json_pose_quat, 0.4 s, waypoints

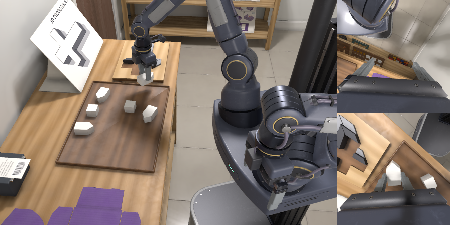R 353 -451 90, 0 1 -100, -35 93 1, 38. L 230 279 296, 0 0 -100, 0 100 0, 110. Base. Camera 534 646 930, -18 -70 -69, -97 26 -1
{"right": {"position": [0.353, -0.451, 0.090], "rotation": [0.001, 0.180, -0.984, -0.005], "gripper": 0.038}, "left": {"position": [0.230, 0.279, 0.296], "rotation": [0.001, 0.000, -1.000, 0.000], "gripper": 0.110}, "base": [0.000, 0.000, 0.000]}

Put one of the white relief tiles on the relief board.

{"right": {"position": [0.366, -0.545, 0.089], "rotation": [0.002, 0.463, -0.886, 0.001], "gripper": 0.030}}
